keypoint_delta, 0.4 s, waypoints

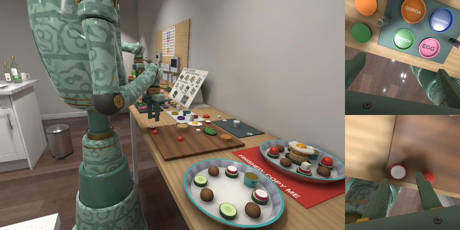R -86 281 791, 0 100 0, 73 0 -68, 41. L -230 166 1242, 0 100 0, 44 0 -90, 110. Base. Camera 357, 1 32 95, 100 -2 0

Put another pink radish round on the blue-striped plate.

R495500506498500501498501501 L501500500 B500500500
